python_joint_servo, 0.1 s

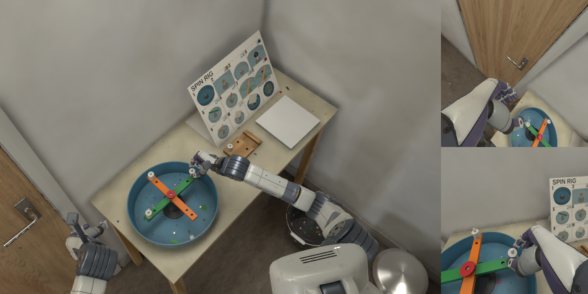R joints 22 30 -20 102 22 -62 69, 636 -214 149, 31 51 -80, 86 -51 2, 6, tips 15 32 124, 16 61 125, 7 45 63, -10 43 56, -22 42 51. L joints 115 55 -96 113 -103 71 -42, 590 174 443, 38 -67 -64, -56 -72 42, 40, tips 15 -19 124, 21 -74 125, 4 -75 125, -12 -75 122, -28 -77 109. Torso joints 767. Camera 88 241 1470, 35 -39 -85, -74 -67 0
right.servo_j([0.380, 0.526, -0.356, 1.782, 0.378, -1.080, 1.208])
right.gripper.move(0.006)
right.move_thumb(0.015, 0.032, 0.124)
right.move_index(0.016, 0.061, 0.125)
right.move_middle(0.007, 0.045, 0.063)
right.move_ring(-0.010, 0.043, 0.056)
right.move_little(-0.022, 0.042, 0.051)
left.servo_j([2.004, 0.958, -1.683, 1.967, -1.789, 1.241, -0.734])
left.gripper.move(0.040)
left.move_thumb(0.015, -0.019, 0.124)
left.move_index(0.021, -0.074, 0.125)
left.move_middle(0.004, -0.075, 0.125)
left.move_ring(-0.012, -0.075, 0.122)
left.move_little(-0.028, -0.077, 0.109)
torso.move(0.767)

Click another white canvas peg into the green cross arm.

right.servo_j([0.386, 0.528, -0.355, 1.788, 0.383, -1.091, 1.207])
right.gripper.move(0.000)
right.move_thumb(0.016, 0.047, 0.119)
right.move_index(0.018, 0.043, 0.119)
right.move_middle(0.006, 0.045, 0.062)
right.move_ring(-0.010, 0.044, 0.055)
right.move_little(-0.022, 0.043, 0.050)
left.move_index(0.021, -0.073, 0.125)
